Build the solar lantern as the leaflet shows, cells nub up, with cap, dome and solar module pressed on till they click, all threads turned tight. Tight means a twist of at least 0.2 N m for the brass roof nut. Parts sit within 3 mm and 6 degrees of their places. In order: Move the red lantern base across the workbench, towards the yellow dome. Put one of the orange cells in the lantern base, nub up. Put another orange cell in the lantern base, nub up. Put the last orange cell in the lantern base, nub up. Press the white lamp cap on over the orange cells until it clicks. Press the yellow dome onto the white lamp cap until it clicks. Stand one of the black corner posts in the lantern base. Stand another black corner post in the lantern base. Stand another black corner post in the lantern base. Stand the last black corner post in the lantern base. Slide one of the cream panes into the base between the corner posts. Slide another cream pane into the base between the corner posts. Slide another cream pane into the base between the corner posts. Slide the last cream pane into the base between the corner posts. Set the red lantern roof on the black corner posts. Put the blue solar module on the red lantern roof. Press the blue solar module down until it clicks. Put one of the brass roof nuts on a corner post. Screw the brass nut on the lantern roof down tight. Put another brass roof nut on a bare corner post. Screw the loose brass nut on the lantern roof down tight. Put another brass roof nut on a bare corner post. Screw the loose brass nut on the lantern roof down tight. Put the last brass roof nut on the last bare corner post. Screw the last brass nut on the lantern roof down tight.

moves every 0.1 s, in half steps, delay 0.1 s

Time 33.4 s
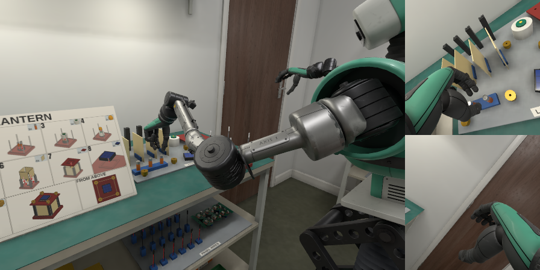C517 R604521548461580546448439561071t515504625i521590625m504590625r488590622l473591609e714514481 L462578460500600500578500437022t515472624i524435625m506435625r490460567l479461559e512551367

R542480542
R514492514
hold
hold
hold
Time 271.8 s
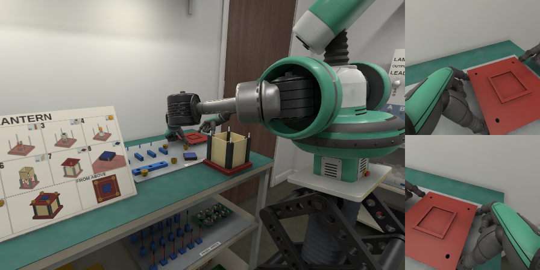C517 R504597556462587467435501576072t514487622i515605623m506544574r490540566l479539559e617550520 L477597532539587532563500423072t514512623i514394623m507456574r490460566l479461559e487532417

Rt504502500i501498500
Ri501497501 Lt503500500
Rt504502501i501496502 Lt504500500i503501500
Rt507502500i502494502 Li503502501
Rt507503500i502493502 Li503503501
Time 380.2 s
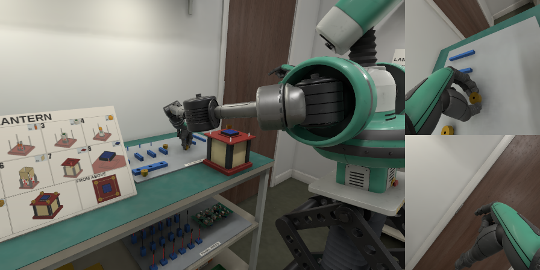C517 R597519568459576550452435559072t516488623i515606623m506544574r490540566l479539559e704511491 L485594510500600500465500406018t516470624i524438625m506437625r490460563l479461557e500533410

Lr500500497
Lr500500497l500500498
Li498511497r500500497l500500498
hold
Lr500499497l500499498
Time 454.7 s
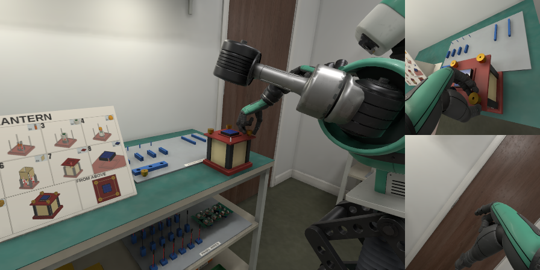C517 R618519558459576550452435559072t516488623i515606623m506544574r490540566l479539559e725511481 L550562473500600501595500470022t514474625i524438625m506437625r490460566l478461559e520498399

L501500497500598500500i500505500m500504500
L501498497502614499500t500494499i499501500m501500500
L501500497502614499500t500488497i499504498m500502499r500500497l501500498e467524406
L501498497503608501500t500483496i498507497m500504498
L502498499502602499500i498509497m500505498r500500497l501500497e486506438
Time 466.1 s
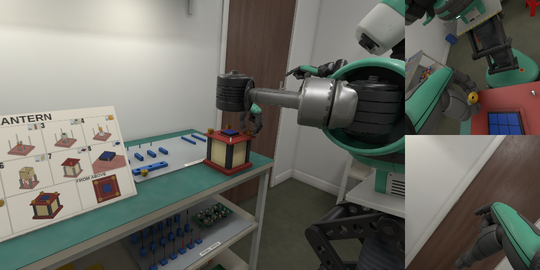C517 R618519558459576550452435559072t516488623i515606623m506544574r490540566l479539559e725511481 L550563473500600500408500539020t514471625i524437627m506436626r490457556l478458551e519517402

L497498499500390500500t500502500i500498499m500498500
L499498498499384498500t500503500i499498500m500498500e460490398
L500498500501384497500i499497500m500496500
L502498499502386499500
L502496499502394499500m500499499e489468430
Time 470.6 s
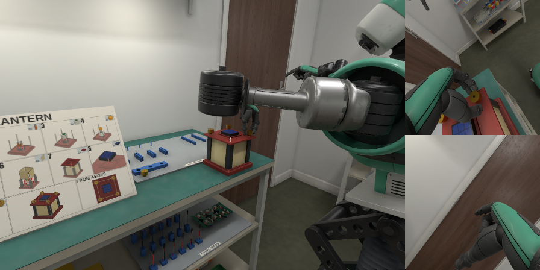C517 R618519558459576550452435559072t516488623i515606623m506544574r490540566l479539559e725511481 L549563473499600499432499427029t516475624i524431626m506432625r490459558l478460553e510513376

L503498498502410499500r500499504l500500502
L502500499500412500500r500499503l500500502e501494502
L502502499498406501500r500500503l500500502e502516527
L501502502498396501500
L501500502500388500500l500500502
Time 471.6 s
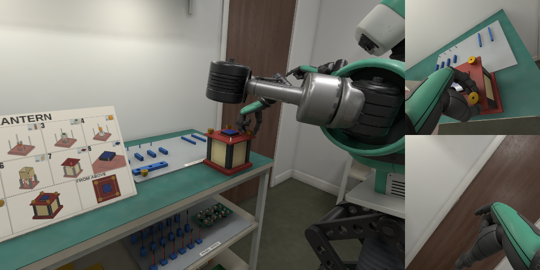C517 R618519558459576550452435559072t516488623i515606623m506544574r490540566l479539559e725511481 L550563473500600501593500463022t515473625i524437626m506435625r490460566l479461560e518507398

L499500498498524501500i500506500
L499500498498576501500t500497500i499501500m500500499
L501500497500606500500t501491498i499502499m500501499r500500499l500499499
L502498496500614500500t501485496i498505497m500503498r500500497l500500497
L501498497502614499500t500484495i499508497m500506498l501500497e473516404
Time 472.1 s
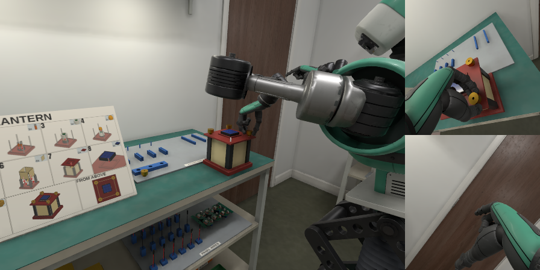C517 R618519558459576550452435559072t516488623i515606623m506544574r490540566l479539559e725511481 L550563473500600500574500432021t515473625i524438626m506437625r490460566l479461559e514506389

L499498498502610499500t500486496i499510497m500507498r500500497l501500497
L499496498502604499500r500500497l501499497
L498496501502598499500r500500497
L498496501503594498500r500500497l500500498e498514489
L497496499503594498500r500500497l500500498
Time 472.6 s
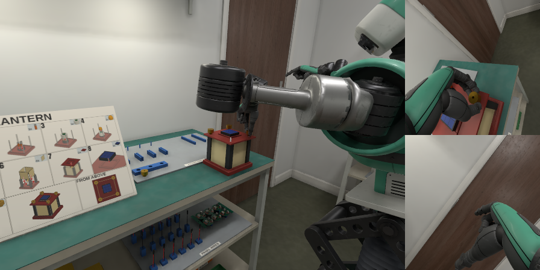C517 R618519558459576550452435559072t516488623i515606623m506544574r490540566l479539559e725511481 L550563473499600499478499402018t516471624i525438626m507437625r490460561l479460554e510511372

L497496499502594499500e503516528
L498496501502600499500
L498496501502608499500t500487496r499499498l500499499
L497498499501614497500e521518585
L500496500499616498500
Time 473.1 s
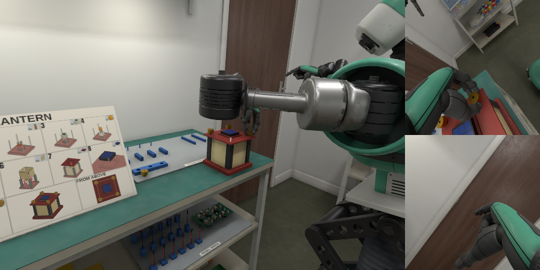C517 R618519558459576550452435559072t516488623i515606623m506544574r490540566l479539559e725511481 L550563473499600500410499457018t516470624i525438626m507437625r490460558l479460552e512517385

L500496500500616500500m499507497r500499499l500499499
L500496500500616500500e551498600
L500496500500592500500
L500496500500548500500r500498499
hold
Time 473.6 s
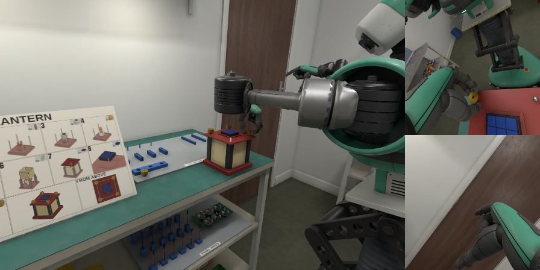C517 R618519558459576550452435559072t516488623i515606623m506544574r490540566l479539559e725511481 L550563473500600500409500541018t515470624i525438626m506437625r490459556l478459551e521517404

hold
hold
hold
L500496500500496500500t500492498i498506498m500504498
L500498500500486500500t500498500i500502500m500501500
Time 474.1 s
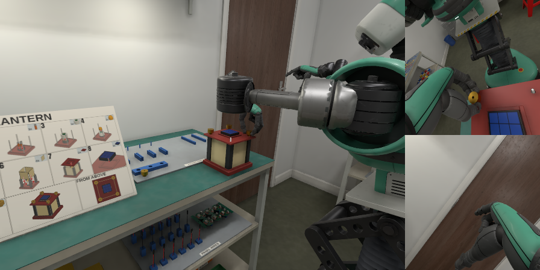C517 R618519558459576550452435559072t516488623i515606623m506544574r490540566l479539559e725511481 L550563473500600500412500547018t515470624i525438626m506437625r490457556l478458551e522517405

L500498500500448500500t500501500i500499500m500499500
L500498500500410500500t500501500i500499500m500499500e458498425
L497498499499390498500t501502500i500498500m500498500
L497498499499386498500t501502500i500498500m500497500
L499498498500384500500t500503500i500497500m500496500e469484402
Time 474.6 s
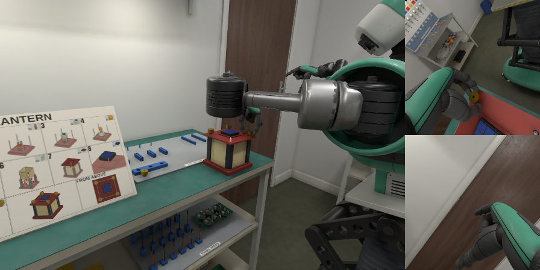C517 R618519558459576550452435559072t516488623i515606623m506544574r490540566l479539559e725511481 L550563473499600499404499473024t515473624i525434626m506434625r490457556l478458551e513517388

L501498497500386500500t500501500i500497499m500498500
L502498499502394499500
L502500499502404499500i499498500r500501502l501502502e494464448
L502500499502408499500i499499500m500499500r500502506l500502505
L502500499502408499500t500501500r500501504l501502505e501478486
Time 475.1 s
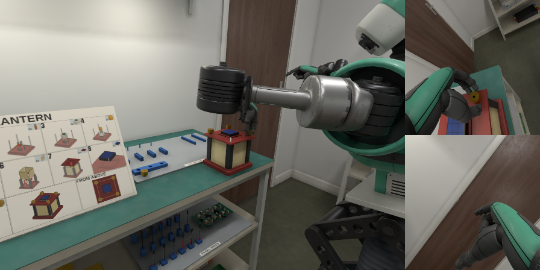C517 R618519558459576550452435559072t516488623i515606623m506544574r490540566l479539559e725511481 L550563473500600499465499406028t515474624i524431626m506432625r490458558l479460553e510509372

L503502498500408500500r500501503l500501503e501510509
L502502499498400501500r500502504l500500502e503522536
L501502502498390501500l500500502
L499500503499386503500
L501498502499386503500t500497500i499503500m500503500r500499503l501500503e529486599
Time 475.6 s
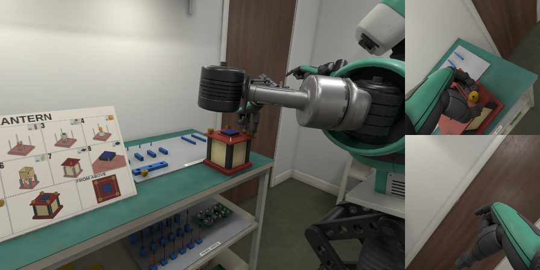C517 R618519558459576550452435559072t516488623i515606623m506544574r490540566l479539559e725511481 L550563473501600500545499411029t515475624i524431625m506431625r490461564l478461557e510511377

L502498499497384502500t500495500i499506500m500505500r500499502
L502498499497392502500e542488598
L502500499498434504500t500501500i500506500m500505500e532478562
L500500500498488504500t500502500i500501500m500505500
L499500498498546501500t501496499i500501499m500501499e486484464
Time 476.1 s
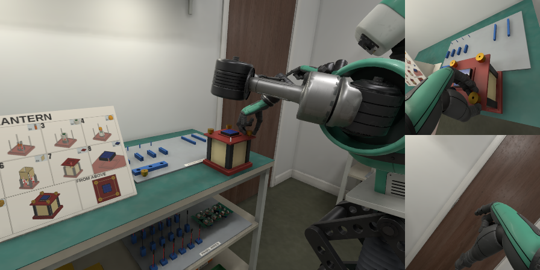C517 R618519558459576550452435559072t516488623i515606623m506544574r490540566l479539559e725511481 L550563473500600501595500469022t515474625i524437626m506437626r490460566l479461560e518507399

L501500497499590498500t501490498i500504498m500502498r500500498l500500498e463508422
L501498497500610500500t501488497m500503498r500500497l500500497
L499500498500614500500t500488497i499506499m500505498l501500497e467520401
L499498498502612499500t500488497i499507498m500506498r500500497l501499497
L499498498503608498500t499487497m500506498r500500497
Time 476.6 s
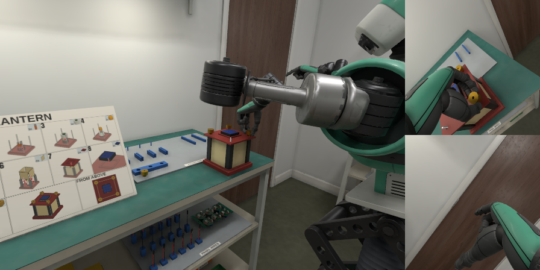C517 R618519558459576550452435559072t516488623i515606623m506544574r490540566l479539559e725511481 L550563473500600499533499406019t516471624i524437625m506437625r490460563l479461556e511509378

L499498498503602498500i499507498l500500498e493514453
L498498501502596499500r500500497l500500498
L498498501502592499500m500507497l500500498
L498498501502592499500e501518518
L498498501502596499500r500499498l500499498
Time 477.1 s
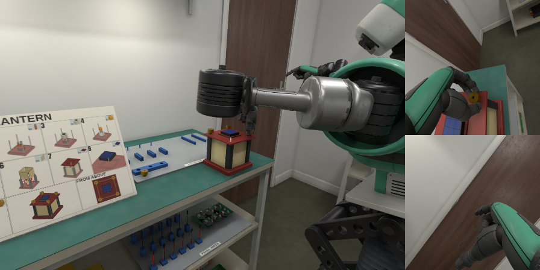C517 R618519558459576550452435559072t516488623i515606623m506544574r490540566l479539559e725511481 L550563473499600499449499414018t515470624i524437625m506437625r491460559l479460553e510514373

L498498501502604499500e508520553
L498498501501610497500
L498498501499614498500i498508497r499499498l500499499
L500498500499616498500e535508602
L500498500500616500500
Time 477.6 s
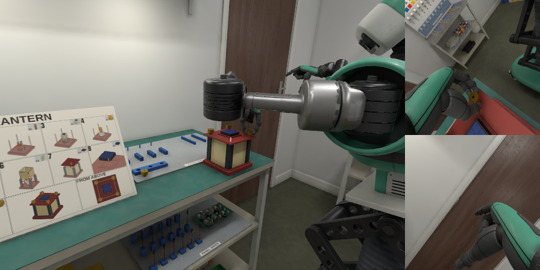C517 R618519558459576550452435559072t516488623i515606623m506544574r490540566l479539559e725511481 L550563473499600500400499495018t515470624i524437625m506437625r490458556l478458551e515518392

L500498500500610500500t500490497i499507498m500505498r500499499
L500498500499572498500t500496499i500503499m500502499r500499500
L500498500499520498500t500501500i500499500m500499500r500500501e512494521
L500498500498460501500t500501500
L499498498498414501500t500502500i500498500m500498500r500501500
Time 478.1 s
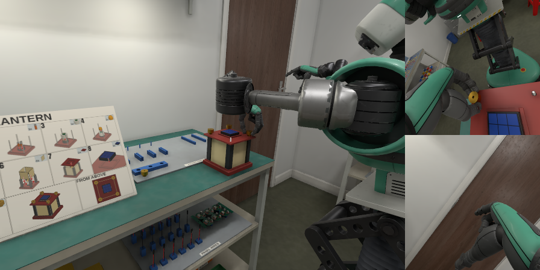C517 R618519558459576550452435559072t516488623i515606623m506544574r490540566l479539559e725511481 L550563473499600500406499533022t515471624i524435625m506435625r490458557l478458551e520518402

L499500498499390498500t500502500i500498500m500498500e454500407
L499498498499386498500t500503500i500497500m500497500
L499498498499384498500
L502498499502386499500e477478407
L503498498502394499500r500500502l500501501
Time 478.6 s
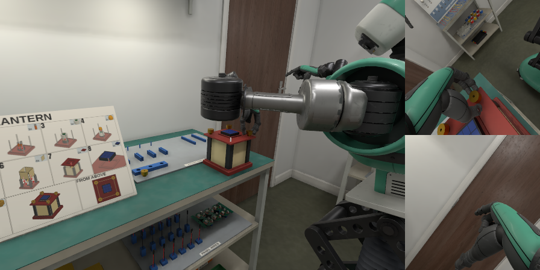C517 R618519558459576550452435559072t516488623i515606623m506544574r490540566l479539559e725511481 L549563473499600499422499438028t515475624i524432625m506432625r490459557l478458551e510515378

L503498498502402499500r500500504l500502504
L502500499501406497500r500501503l500501503
L502500499499408498500r500501506l501501505
L502502499498410501500l501501504e501502509
L502502499499402503500r500500504l501501504e502518531
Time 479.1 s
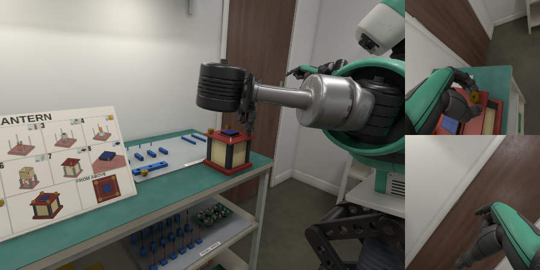C517 R618519558459576550452435559072t516488623i515606623m506544574r490540566l479539559e725511481 L550563472500600499488499401028t515475624i524432625m506432625r490460562l479460556e510510371

L501502502498390501500r500500502l500500502
L499498503498384501500r500500502l500500502
L501500502499384503500t500498500i499502500m500502500l500500501e525490597
L500500500499386503500t500495500i499505500m500505500
L502500499497390502500e543488600
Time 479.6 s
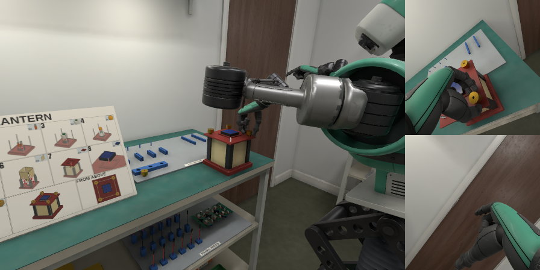C517 R618519558459576550452435559072t516488623i515606623m506544574r490540566l479539559e725511481 L550563473501600501582500443025t515474625i524434625m506434625r490460566l479461560e514511391

L502498499497430502500t500500499i500505500m500505500e532482565
L500498500498482504500t500501500i500505500m500505500e512480521
L499500498498540501500i500505500m500500499
L501498497497586499500t501494499i500501499m500501499
L501500497500610500500t501488497i499503498m500504498r500500498l500500498
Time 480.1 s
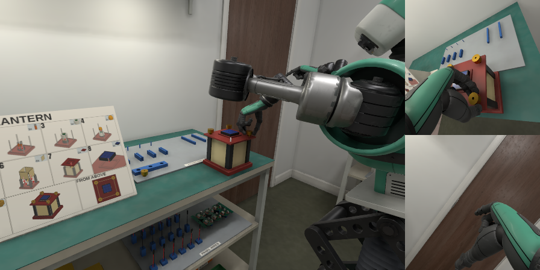C517 R618519558459576550452435559072t516488623i515606623m506544574r490540566l479539559e725511481 L550563473500600500588500452022t515474625i524438626m506437625r490460566l479461560e517508397

L501500497502614499500t501484495i499506497m500507497r500500497l501500497
L499498498502614499500t500486496i499508497e477512407
L500498500502612499500r500500497l501499497
L500496500503606498500r500500497
L499496498503598498500t500488497l500500498
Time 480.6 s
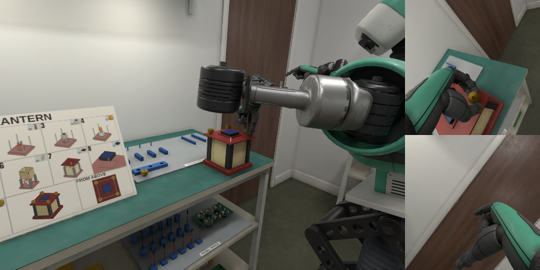C517 R618519558459576550452435559072t516488623i515606623m506544574r490540566l479539559e725511481 L550563473500600499506499400019t516471624i524437625m506438625r490460562l479460556e510511375

L497496499502596499500r500500497l500500498
L498496501502596499500
L498496501502598499500r500499497l500499498e505520539
L499496498502604499500
L500496500501610497500
